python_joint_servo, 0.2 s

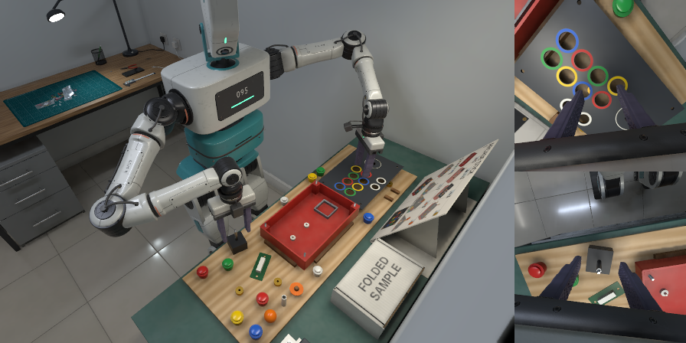R joints 54 58 -63 133 -107 99 -92, 321 -225 884, 0 0 -100, 32 95 0, 70. L joints 106 56 -123 103 -86 68 -84, 450 314 874, 0 0 -100, -80 60 0, 61. Torso joints 377. Base. Camera 813 -588 1681, -54 51 -67, 72 70 -4
right.servo_j([0.937, 1.019, -1.104, 2.324, -1.861, 1.723, -1.604])
right.gripper.move(0.070)
left.servo_j([1.843, 0.981, -2.153, 1.790, -1.494, 1.195, -1.463])
left.gripper.move(0.061)
torso.move(0.377)
base.move(0.000, 0.000, 0.000)

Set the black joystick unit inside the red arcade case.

right.servo_j([0.911, 1.021, -1.123, 2.308, -1.899, 1.694, -1.620])
left.servo_j([1.822, 0.973, -2.156, 1.784, -1.507, 1.175, -1.457])
